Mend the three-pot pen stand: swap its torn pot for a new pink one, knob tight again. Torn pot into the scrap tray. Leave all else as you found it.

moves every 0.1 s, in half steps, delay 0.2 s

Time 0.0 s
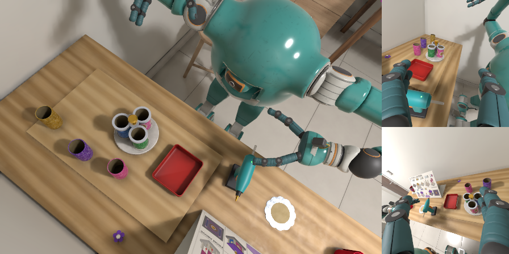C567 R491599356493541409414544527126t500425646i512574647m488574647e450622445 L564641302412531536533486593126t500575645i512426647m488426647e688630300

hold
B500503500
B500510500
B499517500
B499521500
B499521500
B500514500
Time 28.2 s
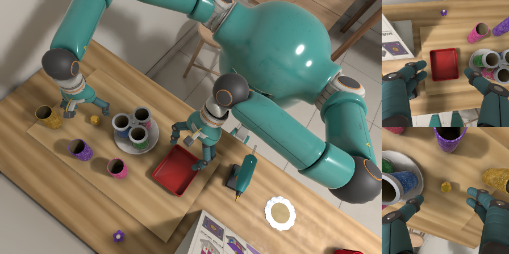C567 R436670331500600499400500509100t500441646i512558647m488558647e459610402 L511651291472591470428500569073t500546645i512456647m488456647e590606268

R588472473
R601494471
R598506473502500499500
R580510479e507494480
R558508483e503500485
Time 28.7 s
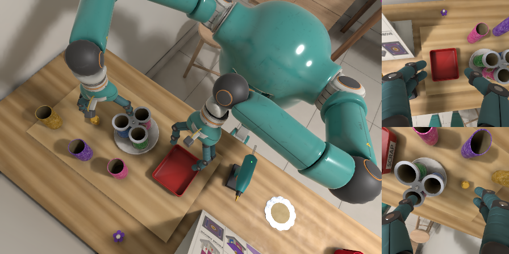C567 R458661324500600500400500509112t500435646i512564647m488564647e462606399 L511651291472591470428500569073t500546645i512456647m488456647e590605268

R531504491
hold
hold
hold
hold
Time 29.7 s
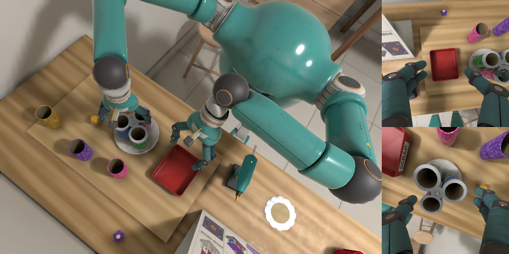C567 R465669322500600500400500509112t500435646i512564647m488564647e462607396 L511651291472591470428500569073t500546645i512456647m488456647e590605268

R500526500t500505500i500496500m500496500
R497516500i500498500m500498500
R496506501t500508501i500495501m500495501
Rt500499500i500499500m500499500
Rt500501501i500497501m500497501
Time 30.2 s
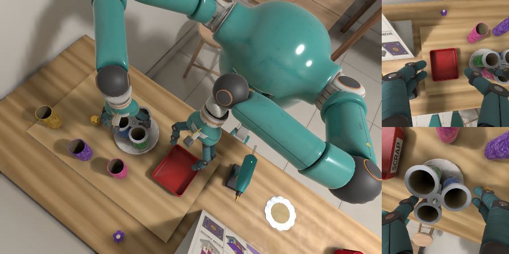C567 R465674322500600500400500509105t500440646i512561647m488561647e461608396 L511651291472591470428500569073t500546645i512456647m488456647e590605268

Rt500499499i500498499m500498499
Rt500509499i500490499m500490499
Rt500510499i500490499m500490499
Rt500503500i500499500m500499500
Rt500504501i500499501m500498501
Rt500505501
R500498500t500507501i500495501m500495501
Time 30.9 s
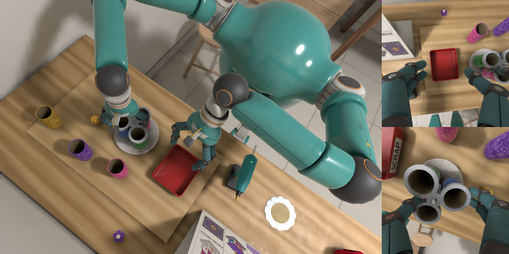C567 R465674322500600500400500509093t500445646i512554647m488554647e461608396 L511651291472591470428500569073t500546645i512456647m488456647e590605268

R500486500t500507500i500495500m500494500
R497472500
R497456500
R494446502t500507500i500496500e504492505 L497500502
R480442510496506505500i500495500m500494500 L485504519500498500500
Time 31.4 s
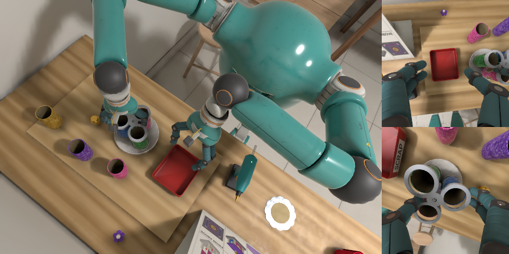C567 R464667322500600500400500509089t500446646i512552647m488553647e462606396 L511651291472591470428500569073t500546645i512456647m488456647e590605268

R460444520493512510500t500507500 L469508539500496500500
R443446528490516513500 L451512558498494501500
R430450534489520516500 L441516571498494501500
R424452536488520517500 L437518576498492501500
R424452536485520517500 L437518579498492501500
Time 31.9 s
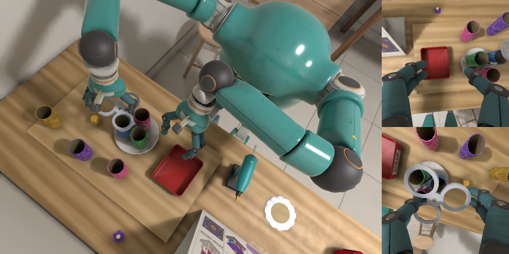C567 R452653328490599494403492521089t500446645i512552647m488553646e462604405 L501654303472591469425500566073t500546645i512456647m488456647e577606276

R427450536485520517500 L437522579498492501500
R427450536485520517500e494510542 L437528576498492501500
R428452535484520515500 L441534571498494504500
R432456532484518515500 L446538564498494504500
R447464526487514513500 L459534552500494503500
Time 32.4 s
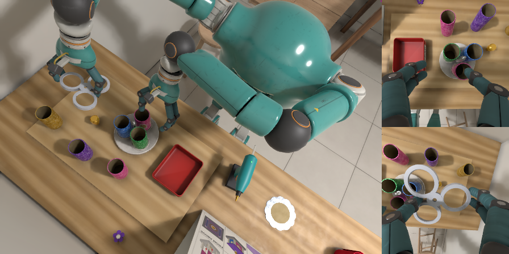C567 R432640338473595483411482541089t500446645i512552647m488553646e461605418 L484660324474590465420501560073t500546645i512456647m488456647e557608297

R463474518490510507500 L472524536
R480486507 L486514518
L495504504498500501500
hold
L500500500500500500500
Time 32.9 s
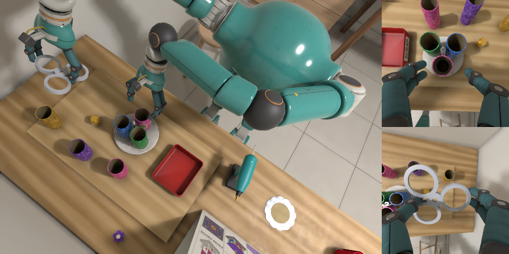C567 R422634342466592478415480549089t500446645i512552647m488553646e461606421 L477666332474589464419500558073t500546645i512456647m488456647e551612307

R500500500498500501500
hold
hold
L501520492
L501540484
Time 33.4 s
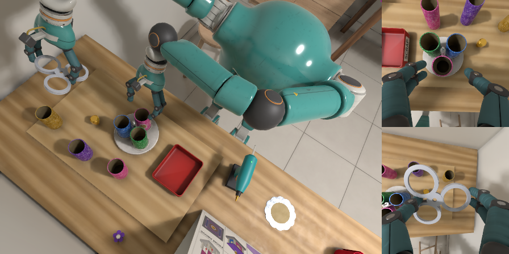C567 R423634341466591478415480549089t500446645i512552647m488553646e461606422 L477666332474589463419500558073t500546645i512456647m488456647e551612307

L499550486500498500500
L498550491t500495501i500504500m500504500
L499546496i500505500m500505500
L499538498t500495500
L499524498t500498500i500501500m500501500
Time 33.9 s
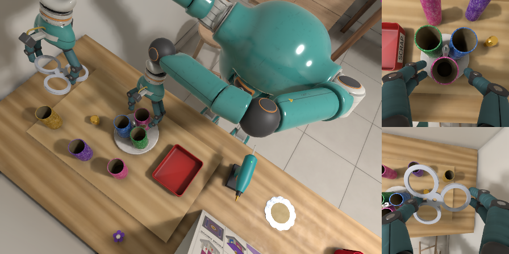C567 R422634341466591478415480549089t500446645i512552647m488553646e461606422 L477678329475589463418500557067t500543646i512458647m488458647e550618305

Lt500494499i500504499m500504499
Lt500499500i500501500m500501500
Lt500495500i500504500m500504500
Lt500495500i500507500m500507500
Li500510500m500510500
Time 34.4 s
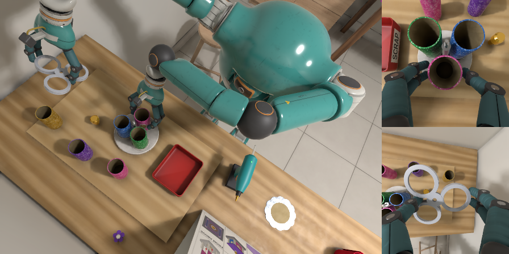C567 R423634341466591478415480549089t500446645i512552647m488553646e461606422 L477682329475589463418500557059t500538645i512462647m488462647e550620304

Lt500495500i500505500m500505500
Lt500495500i500505500m500505500
Lt500499500i500501500m500501500
Lt500496499i500504499m500504499
Lt500494499i500505499m500506499
hold
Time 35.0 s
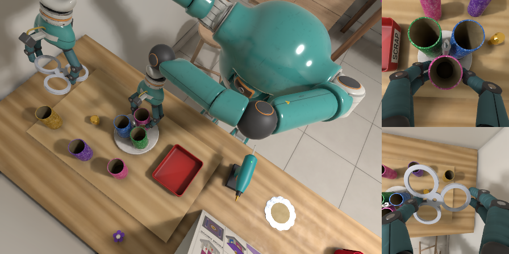C567 R422634341466591478415480549089t500446645i512552647m488553646e461606422 L477681329475589463418500557047t500533646i512469647m488469647e550620304

Lt500493499i500505499m500506499
Li500505499
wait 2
L502478503
L505456506500502500500
R501500502 L519440515502512499500
L536438518502522499500
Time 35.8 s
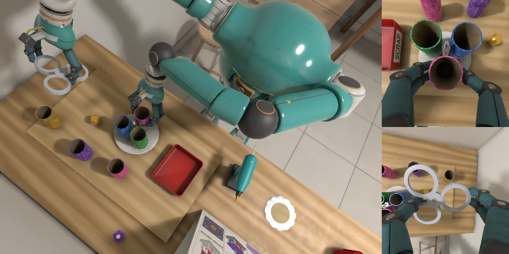C567 R422634342466591478415480549089t500446645i512552647m488553646e461606422 L478675330474590464419500559045t500532645i512470646m488469647e550617305

L549456478502528499500
L557482433502530499500
L559496407502530499500
L557498403502530499500e586498402
L555500405500528500500
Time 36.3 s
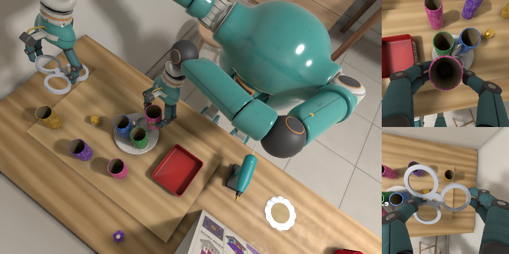C567 R423634342466591478415480549089t500446645i512552647m488553646e461606422 L490667320466590472436500577045t500532645i512470646m488469647e564612285

L555500405498528501500
L554502406498528501500
L550506414499524498500
L537522439499516498500
L518532468500508500500
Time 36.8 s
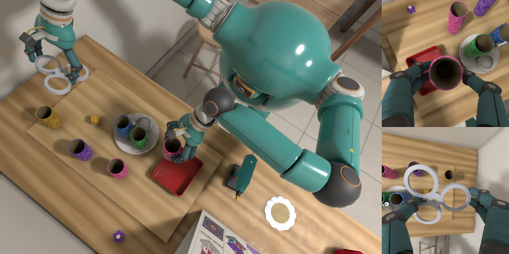C567 R423634342466591478415480549089t500446645i512552647m488553646e461606422 L505668295460590481458500591045t500532645i512470646m488469647e591615264

L506524488500504500500
hold
hold
hold
L498518501
L500536500
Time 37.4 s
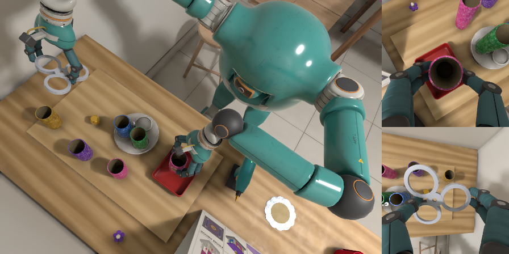C567 R423634342466591478415480549089t500446645i512552647m488553646e461606422 L508672290459590483462500592045t500532645i512470646m488469647e595618261

L500542500
L500540500
L500532500
L500526500t500495499i500504499m500504499
L500514500t500498500i500501500m500502500
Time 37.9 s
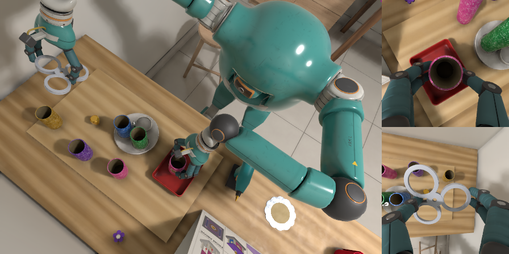C567 R423634342466591478415480549089t500446645i512552647m488553646e461606422 L508682290459590483462500592045t500532645i512470646m488469647e594624260

Lt500501500i500499500m500499500
L500500500t500502500i500498500m500498500
Lt500503500i500497500m500496500
Lt500504500i500495500m500495500
Lt500505500i500494500m500495500
Lm500496500
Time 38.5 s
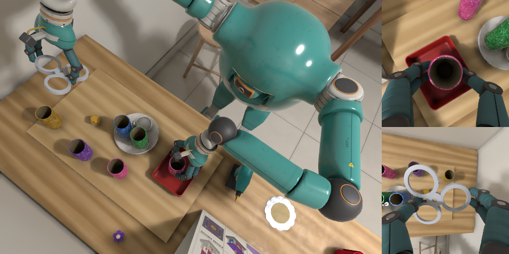C567 R423634342466591478415480549089t500446645i512552647m488553646e461606422 L508684290459590483462500592052t500535646i512467646m488466647e594625260

hold
hold
L500496500t500504500i500496500m500496500e500488500
L500476500t500507500i500493500m500493500
L500454500
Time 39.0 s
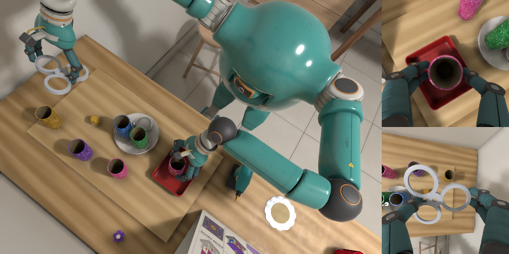C567 R423634342466591478415480549089t500446645i512552647m488553646e461606422 L508684290459590483462500592060t500539646i512462646m488462647e594624260

L500436500
L493428500
L463446498498502501500
L430470498500504503500
L412490497500506503500
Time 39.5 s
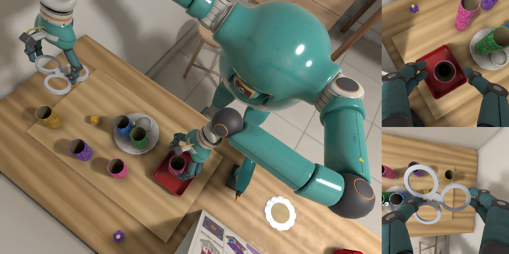C567 R423634342466591478415480549089t500446645i512552647m488553646e461606422 L504669290458589483462500593073t500546646i512456646m488456647e593617262

L406502496
L404508496500504503500
L402508497498506504500
L406508496498506504500
L412506497498506504500
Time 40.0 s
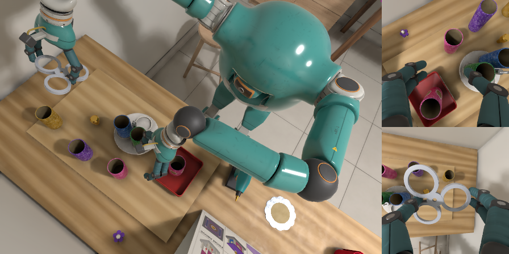C567 R423634342466591478415480549089t500446645i512552647m488553646e461606422 L479669289456589485467500594073t500546646i512456646m488456647e574620272

L429506496
L450504498500502503500
L474502499
hold
L499500498498500501500
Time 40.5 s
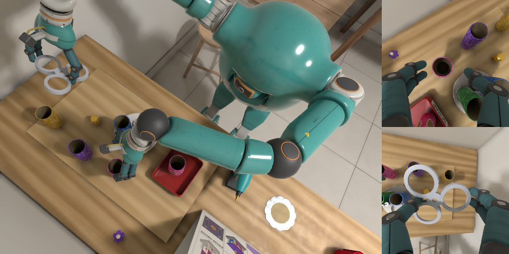C567 R423634342466591478415480549089t500446645i512552647m488553646e461606422 L462670289455588486470500595073t500546646i512456646m488456647e562624283

hold
L500504500
L501520494
L500540487
L499550488
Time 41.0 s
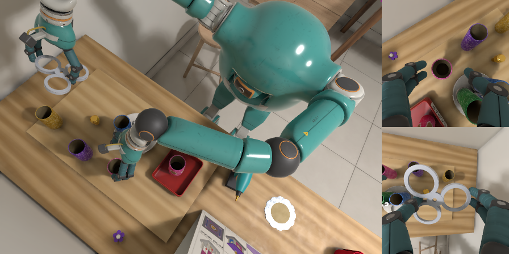C567 R423634342466591478415480549089t500446645i512552647m488553646e461606422 L462672288454588485470500595073t500546646i512456646m488456647e562625283

L497552492t500496500i500504500m500504500
L496548498t500495500i500505500m500505500
L497538500i500505500m500505500
L500522500t500498500i500502500m500502500
L500508500t500494500i500504500m500504500
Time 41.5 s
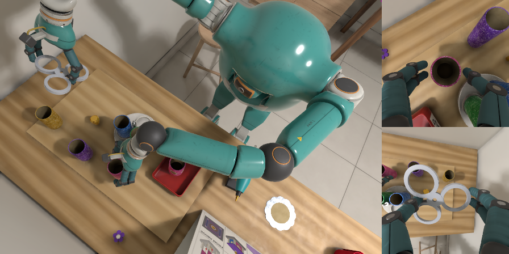C567 R423634342466591478415480549089t500446645i512552647m488553646e461606422 L461684286454588485470500595065t500542646i512460646m488460647e562632282

Lt500498500i500501500m500501500
Lt500495500i500504500m500504500
Lt500495500i500507500m500507500
Li500510500m500510500
Lt500495500i500505500m500505500
Lt500495500i500505500m500505500
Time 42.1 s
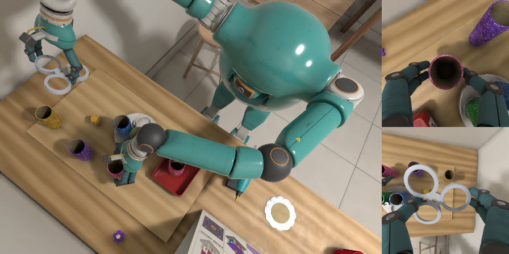C567 R423634342466591478415480549089t500446645i512552647m488553646e461606422 L461685286454588485470500595053t500535646i512465647m488465647e562632282

Lt500497499i500501499m500501499
Lt500494498i500504499m500504499
Lt500494498
Lt500493498i500505499m500506499
Lt500494499
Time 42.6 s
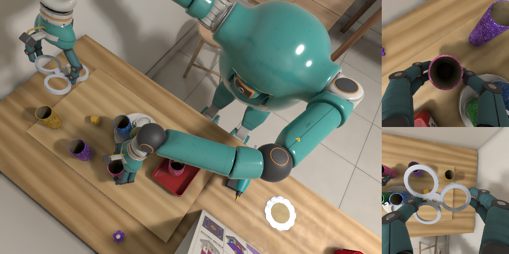C567 R423634342466591478415480549089t500446645i512552647m488553646e461606422 L461685286454588485470500595046t500532645i512469646m488469646e562632282

hold
hold
L500472500
L500442500
L500420500
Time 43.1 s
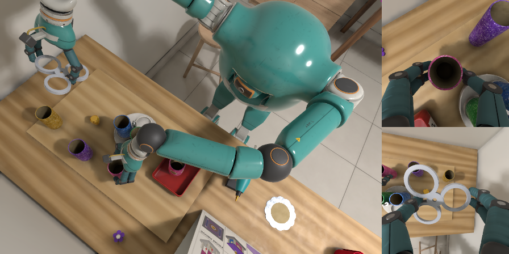C567 R423634342466591478415480549089t500446645i512552647m488553646e461606422 L461681286454588485470500595046t500532645i512469646m488469646e562631282

L501414502
L501410502
L504412509
L514426535500488497500
L523444563500474497500
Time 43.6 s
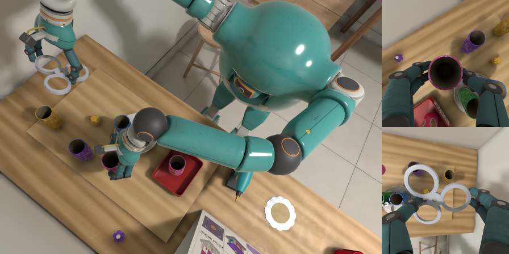C567 R423634342466591478415480549089t500446645i512552647m488553646e461606422 L462660287454588485470500595046t500532645i512469646m488469646e562619285

L531470587500466497500
L538490599500462497500e493462533
L542500601502460499500e488464540
L542502601500460500500
L542502604500460500500
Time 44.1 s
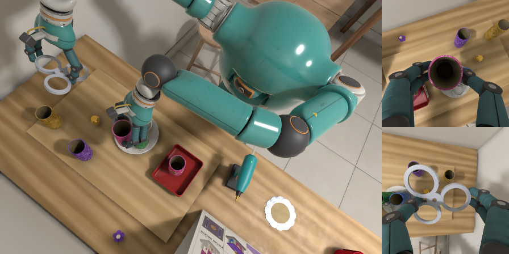C567 R423634342466591478415480549089t500446645i512552647m488553646e461606422 L471652310462588473442500581046t500532645i512470646m488469646e560608293

L538506599498462501500
L527534578492468506500
L516568551487476510500
L502586519486486511500
L492590493486494511500
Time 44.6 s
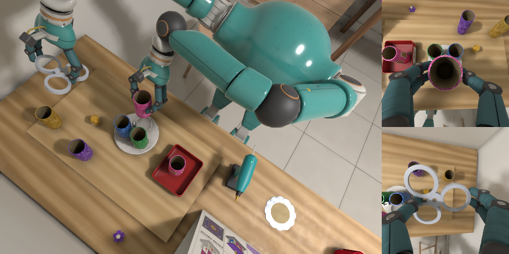C567 R423634342466591478415480549089t500446645i512552647m488553646e461606422 L480660332469585457419501559046t500532645i512470646m488469646e553605308

L491576484489500509500
L491554489
L495526494
hold
hold
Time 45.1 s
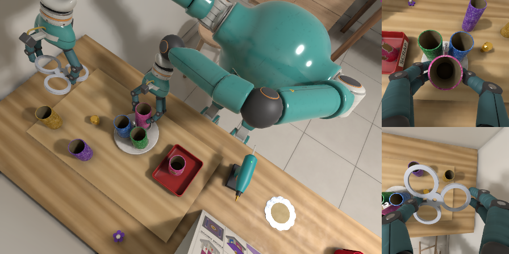C567 R423634342466591478415480549089t500446645i512552647m488553646e461606422 L478677330465579450418500558046t500532645i512470646m488469646e550613309

hold
L501502502
L503506500501500502500
L503508500
L500508500
L500510500
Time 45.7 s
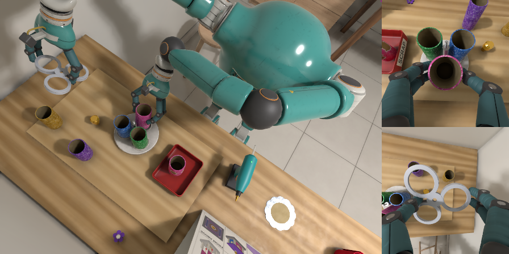C567 R423634342466591478415480549089t500446645i512552647m488553646e461606422 L478678330464579450418499558046t500532645i512470646m488469646e550614308

L500510500
L501508502
L504504505
L505502506
L503500508502500499500
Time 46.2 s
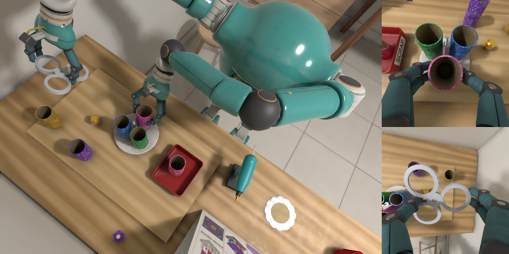C567 R423634342466591478415480549089t500446645i512552647m488553646e461606422 L478680331464579450418499558046t500532645i512470646m488469646e550615308

L501502504505500496500
L498502497510500493500
L497502492512500493500
L496504491512500493500
L494504492511500491500
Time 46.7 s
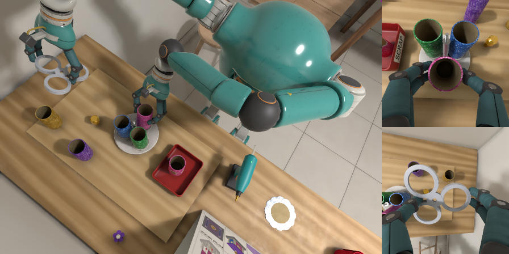C567 R423634342466591478415480549089t500446645i512552647m488553646e461606422 L478681331468583455418499558046t500532645i512470646m488469646e550616307

L493504490511500491500
L494504492508500494500
L496504495
hold
L500502500500500500500
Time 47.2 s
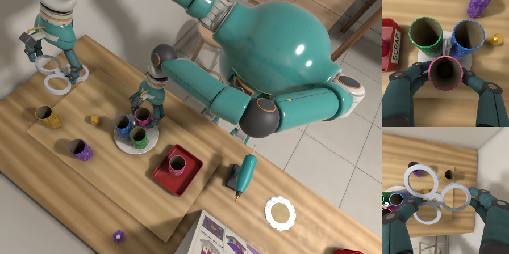C567 R423634342466591478415480549089t500446645i512552647m488553646e461606422 L477682329473588462418500557046t500532645i512470646m488469646e550618305

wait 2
Rt500509500i500494500m500493500 Lt500495500i500503500m500504500
Rt500511500i500493500m500492500 Lt500498500i500501500m500501500
Lt500501500i500499500m500499500
Rm500491501 Lt500502500i500498500m500498500
Lt500503500i500497500m500497500
Lt500504500i500496500m500495500
Lt500505500i500495500m500495500
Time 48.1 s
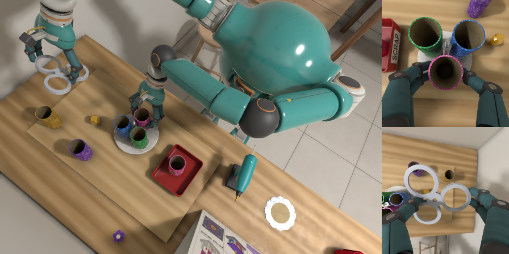C567 R423634342466591478415480549088t500447645i512552647m488553647e461606422 L477682329473588462418500557050t500534645i512468646m488467647e550618305

Lm500496500
Lt500502500i500497500
hold
L500494500t500504500i500495500m500496500
L500472500t500507500i500493500m500493500
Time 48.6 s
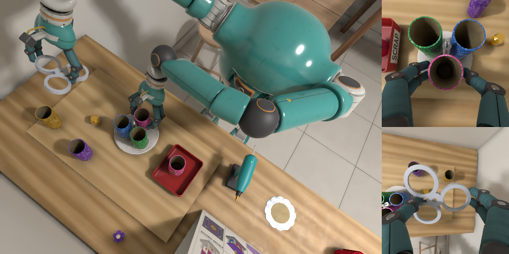C567 R423634342466591478415480549088t500447645i512552647m488553647e461606422 L477682329473588462418500557059t500539645i512463646m488463646e550618305

R503502498502500499500 L500446500
R518514491506494495500 L501426502
R537532482513486490500 L506418495
R553548474517480487500 L524430472502504499500
R566558467521476481500 L545446448503506498500
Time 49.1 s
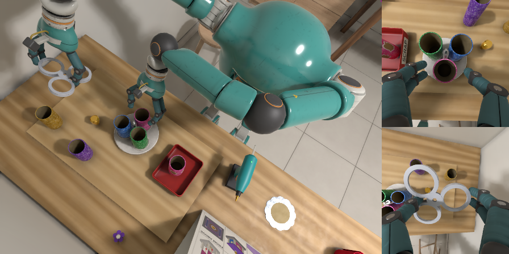C567 R427637340470593481412481544088t500447645i512552647m488553647e461605420 L478667329473588462418500557072t500545645i512457646m488456646e552611305

R572562462521474479500 L562462430503508498500
R572562462520474480500e498504448 L569474422502510496500
R573564464519472478500 L570478421502510496500
R574562466517474477500 L570478421502508496500
R574556466512482483500 L569478422505508496500e583492431
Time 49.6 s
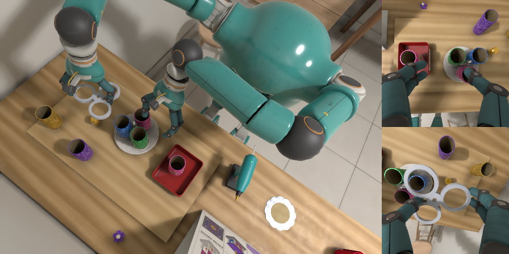C567 R446654330491599495402493518088t500447645i512552647m488553647e461605407 L494656310472590466423500564072t500546645i512456646m488456646e569604284

R573548467506490491500 L566478425505508496500e583492441
R562536473 L554482439502508496500
R545524480 L538488458500506497500
R523514490 L518494481
L504498495
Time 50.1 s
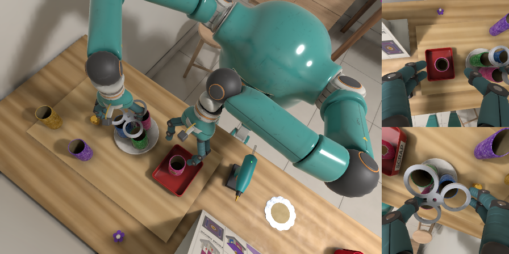C567 R465666322500600500400500509088t500447645i512552647m488553647e462606397 L510651292471591471428500570072t500546645i512456646m488456646e589603270

hold
hold
L500500500
R500504500500498500500
R500508500
R498510501
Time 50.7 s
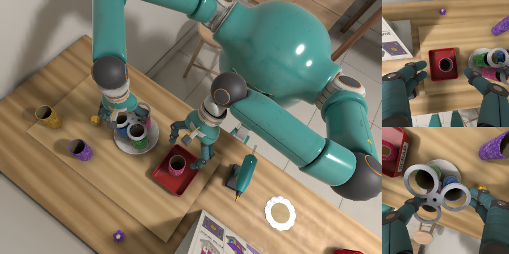C567 R465666322500600500400500509088t500447645i512552647m488553647e462606397 L510651292472591471428500569072t500546645i512456646m488456646e589603269

R500510500
R500510500
R500512500
R500512500
R500510500
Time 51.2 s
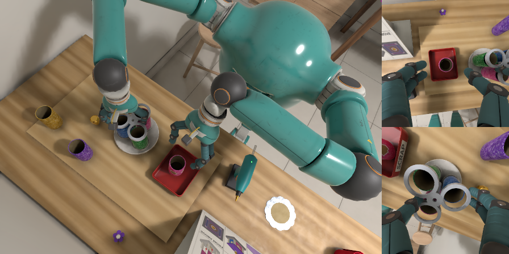C567 R465669322500600500400500508088t500447645i512552647m488553647e462607396 L510651292472591471428500569072t500546645i512456646m488456646e589603269

R500510500e496510498
R500512500
R500512500
R500510500
R500510500
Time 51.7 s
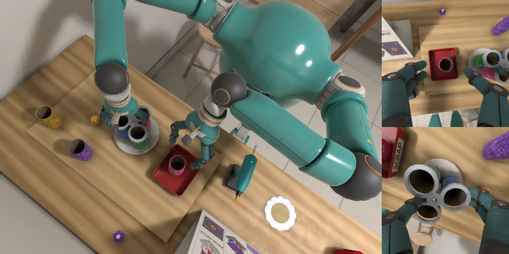C567 R465673322500600500400500508088t500447645i512552647m488553647e461608396 L510651292472591471428500569072t500546645i512456646m488456646e589603269

R500510500
hold
R500500500
hold
hold
hold
